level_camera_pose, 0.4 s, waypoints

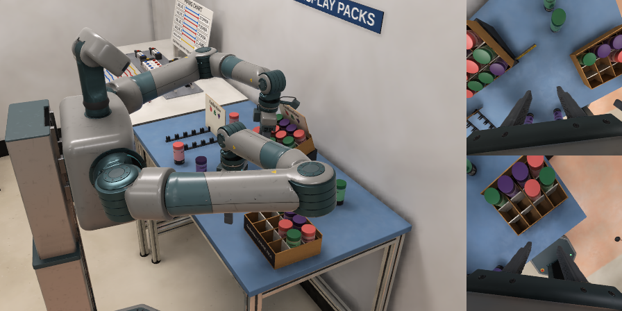R -1 888 1112, 0 100 0, -34 0 -94, 66. L 98 841 1381, -9 100 2, 3 3 -100, 66. Base. Camera 1025, 0 53 85, 100 0 0
R500722528500600500466500406066 L524710595491600502503503400066 B500500500

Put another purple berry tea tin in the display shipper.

R482723564500600500466500406066 L516709634494600502525504403066
